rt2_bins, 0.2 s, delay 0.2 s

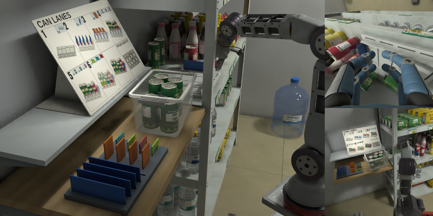R 249 -532 109, -28 -53 -80, 74 41 -53, 13, tips 18 -15 146, 18 14 146, -18 14 146, -18 -15 146. Base. Camera 1387 407 600, -59 -68 -44, -75 66 -1

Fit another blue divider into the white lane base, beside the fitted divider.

0 154 163 134 136 120 129 228 128 128 128 128 128 128 128 128 128 128 128 128 128 128 128
